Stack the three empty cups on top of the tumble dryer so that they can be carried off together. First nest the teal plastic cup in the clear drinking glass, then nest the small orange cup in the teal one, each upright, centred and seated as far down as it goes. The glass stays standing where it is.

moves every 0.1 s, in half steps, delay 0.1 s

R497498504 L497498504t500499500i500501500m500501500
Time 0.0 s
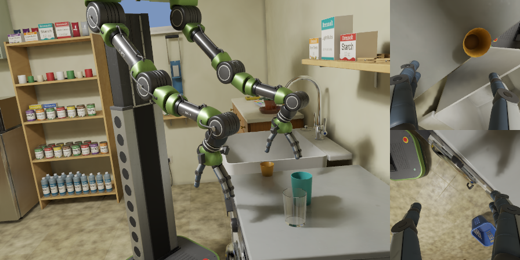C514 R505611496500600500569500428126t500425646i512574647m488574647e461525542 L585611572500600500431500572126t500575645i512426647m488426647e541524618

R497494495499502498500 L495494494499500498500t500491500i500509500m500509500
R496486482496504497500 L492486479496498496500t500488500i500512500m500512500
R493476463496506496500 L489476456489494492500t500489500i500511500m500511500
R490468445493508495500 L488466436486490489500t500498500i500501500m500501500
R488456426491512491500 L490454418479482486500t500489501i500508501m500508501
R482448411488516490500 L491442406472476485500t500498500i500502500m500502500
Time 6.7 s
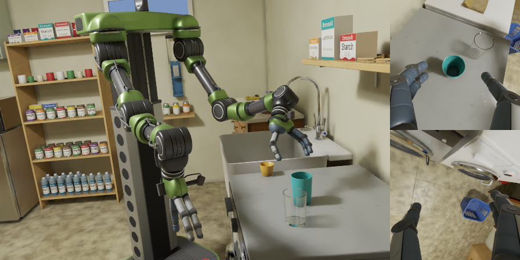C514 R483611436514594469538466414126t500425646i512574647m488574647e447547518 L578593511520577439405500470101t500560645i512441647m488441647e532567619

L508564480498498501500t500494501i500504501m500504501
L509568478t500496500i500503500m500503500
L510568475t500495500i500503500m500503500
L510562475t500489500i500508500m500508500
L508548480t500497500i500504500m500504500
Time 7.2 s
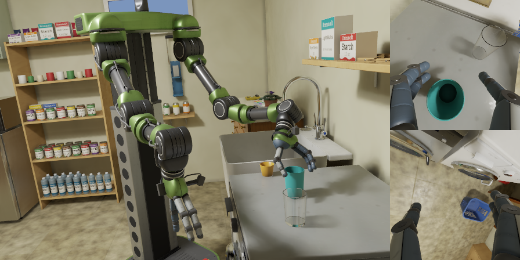C514 R483611436514594469538466414126t500425646i512574647m488574647e447547518 L581607506520576439405500469092t500554645i512445647m488445647e533565616

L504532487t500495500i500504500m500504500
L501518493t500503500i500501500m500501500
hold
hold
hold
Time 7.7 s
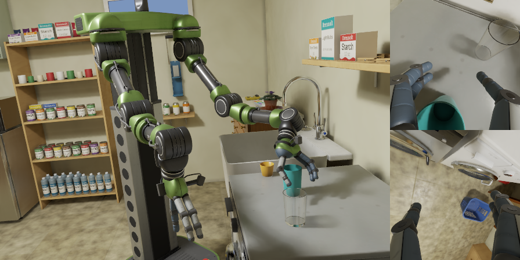C514 R483611436514594469538466414126t500425646i512574647m488574647e447547518 L581613503520576439405500469084t500551646i512450647m488450647e535561613

hold
L499488503t500509500i500491500m500491500
L499476503
L500458504
L499444507500498500500
L497436517500496500500
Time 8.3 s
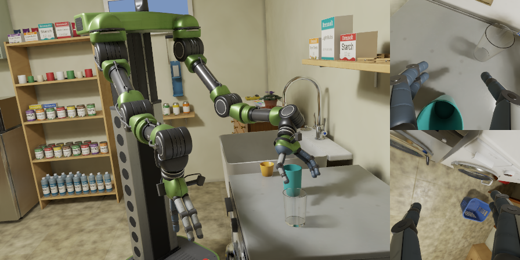C514 R483611436514594469538466414126t500425646i512574647m488574647e447547518 L581609503520576439405500469101t500560646i512442647m488442647e535562613

L496438531500490500500
L495456552500486500500
L491476567500484500500
L491492576500482500500
L491504576500482500500t500497500i500503500m500503500
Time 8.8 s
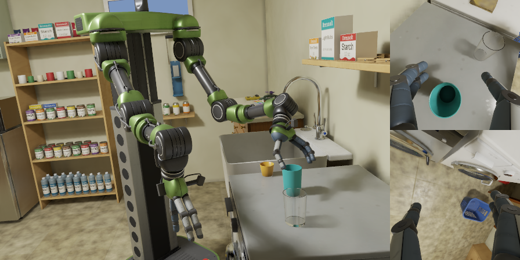C514 R483611436514594469538466414126t500425646i512574647m488574647e447547518 L580599512525576441408500461102t500560646i512441647m488441647e531568619

L493522566500482500500t500495500i500504500m500504500
L494542550500482500500t500498500i500502500m500502500
L496556531500486500500
L496560515500490500500t500493500i500506500m500506500
L499552507t500497500i500503500m500503500
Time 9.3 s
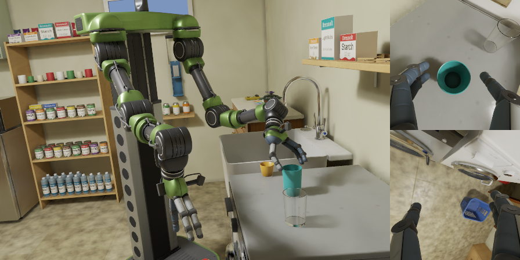C514 R483611436514594469538466414126t500425646i512574647m488574647e447547518 L579606523532577444413500450097t500557646i512444647m488444647e524577630

L499538503t500496500i500504500m500504500
L499520503t500495500i500504500m500504500
Lt500486500i500511500m500511500
Lt500497500i500502500m500502500
Lt500503500i500499500m500499500
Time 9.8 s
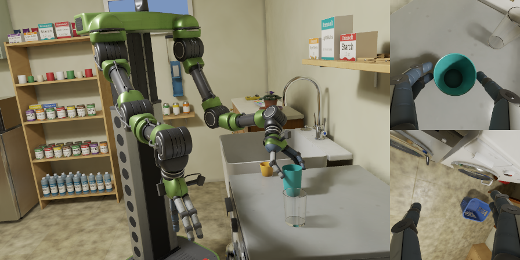C514 R483611436514594469538466414126t500425646i512574647m488574647e447547518 L579613523533577445414500449076t500546646i512453647m488453647e523578631

hold
hold
Lt500490500i500509500m500509500
Li500511500m500511500
Lt500489500i500511500m500511500
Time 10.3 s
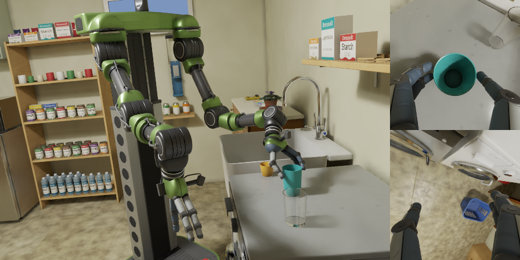C514 R483611436514594469538466414126t500425646i512574647m488574647e447547518 L579613523533577445414500449076t500547646i512454647m488454647e523578631

Lt500499500i500501500m500501500
Lt500495499i500504499m500504499
Lt500493499i500505499m500505499
L499490503
L499476503t500493499i500506500m500506500
L499456498500498500500
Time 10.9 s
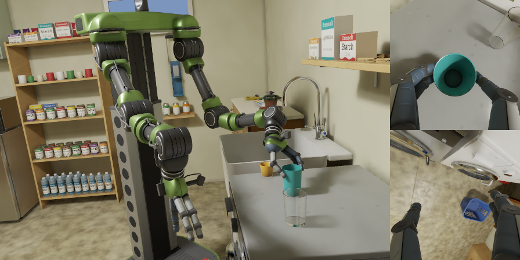C514 R483611436514594469538466414126t500425646i512574647m488574647e447547518 L579613523533577445414500449062t500540645i512461646m488461646e523578631

L497436495500496500500
L494418483500494500500
L490404467500488500500
L483402448500486500500
L479408430500482500500
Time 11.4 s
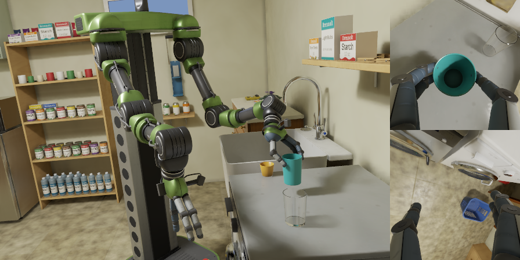C514 R483611436514594469538466414126t500425646i512574647m488574647e447547518 L579600520535577446416500446062t500539645i512461647m488461647e523576628

L475422423500484500500
L476440425500486500500
L480456438500490500500
L484470454500494500500
L490480471
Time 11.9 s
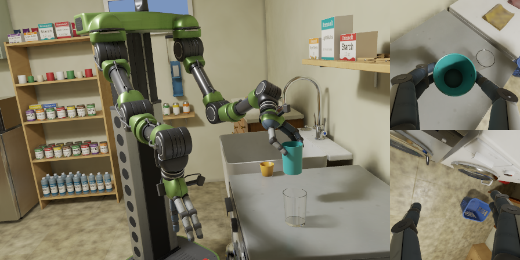C514 R483611436514594469538466414126t500425646i512574647m488574647e447547518 L574585505540577451422500437062t500539645i512461647m488461647e524569615

hold
hold
hold
hold
hold
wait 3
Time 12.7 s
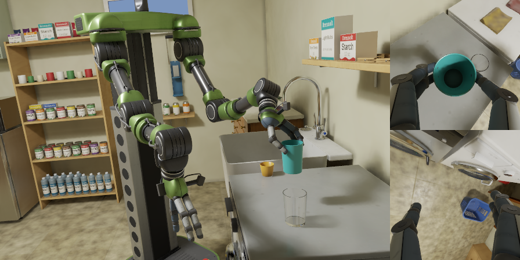C514 R483611436514594469538466414126t500425646i512574647m488574647e447547518 L573582501541577451423500436062t500539645i512461647m488461647e524566612

hold
L496498493
L495498480
L489498461
L484498445
L480500429
L478498419502500499500
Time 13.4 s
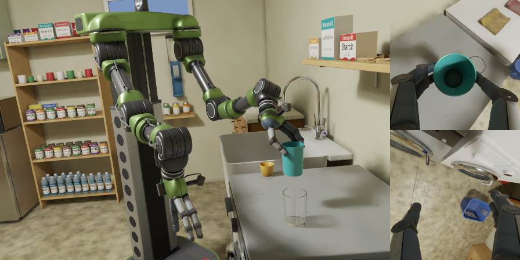C514 R483611436514594469538466414126t500425646i512574647m488574647e447547518 L572583495541577451423500436062t500539645i512461647m488461647e524563608

L476500416
L478500419503500501500
L479504432
L484506445
L487512464
